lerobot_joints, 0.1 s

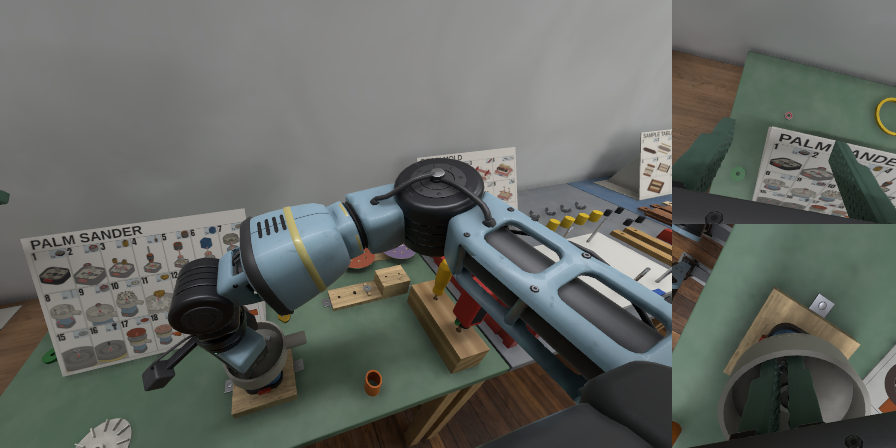R joints 117 -2 -106 93 96 -73 137, 394 84 109, 0 1 -100, 70 71 1, 8. L joints 137 55 -102 70 -88 71 15, 653 464 369, 56 0 -83, 0 -100 0, 78. Torso joints 455. Base. Head -16 36. Camera 168 -24 566, 77 -22 -59, -28 -96 0
{"right_j1.pos": 117.4, "right_j2.pos": -1.6, "right_j3.pos": -106.5, "right_j4.pos": 93.2, "right_j5.pos": 95.8, "right_j6.pos": -72.6, "right_j7.pos": 137.5, "right_grip.pos": 7, "left_j1.pos": 136.6, "left_j2.pos": 55.3, "left_j3.pos": -101.7, "left_j4.pos": 70.0, "left_j5.pos": -88.3, "left_j6.pos": 71.1, "left_j7.pos": 14.9, "left_grip.pos": 71, "t1.pos": 455.1, "forward.pos": 0.0, "left.pos": 0.0, "turn_left.pos": 0.0, "pan.pos": -16.0, "tilt.pos": 36.5}

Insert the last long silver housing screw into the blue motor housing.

{"right_j1.pos": 117.1, "right_j2.pos": -1.3, "right_j3.pos": -106.3, "right_j4.pos": 93.1, "right_j5.pos": 96.0, "right_j6.pos": -72.5, "right_j7.pos": 137.1, "right_grip.pos": 16, "left_j1.pos": 136.6, "left_j2.pos": 55.3, "left_j3.pos": -101.7, "left_j4.pos": 70.0, "left_j5.pos": -88.3, "left_j6.pos": 71.1, "left_j7.pos": 14.9, "left_grip.pos": 71, "t1.pos": 455.0, "forward.pos": 0.0, "left.pos": 0.1, "turn_left.pos": 0.0, "pan.pos": -16.0, "tilt.pos": 36.5}
